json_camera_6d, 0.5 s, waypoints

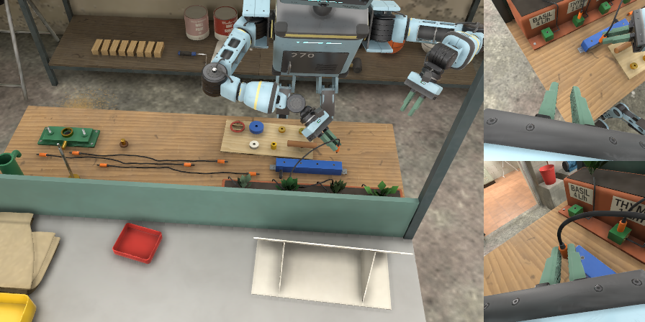R 335 -55 1731, 68 73 3, -63 60 -49, 12. L 573 -176 1675, -43 82 38, -67 -57 48, 21. Base. Camera 1398, -1 -64 -77
{"right": {"position": [0.335, -0.055, 1.731], "rotation": [0.376, -0.322, -0.869, -0.626, 0.603, -0.494], "gripper": 0.012}, "left": {"position": [0.573, -0.176, 1.675], "rotation": [-0.606, 0.049, -0.794, -0.670, -0.570, 0.476], "gripper": 0.021}, "base": [0.000, 0.000, 0.000]}

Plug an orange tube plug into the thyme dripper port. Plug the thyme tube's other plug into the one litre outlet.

{"right": {"position": [0.328, -0.011, 1.739], "rotation": [0.376, -0.323, -0.869, -0.626, 0.603, -0.495], "gripper": 0.000}, "left": {"position": [0.572, -0.175, 1.675], "rotation": [-0.606, 0.049, -0.794, -0.670, -0.570, 0.476], "gripper": 0.021}, "base": [0.000, 0.000, 0.000]}
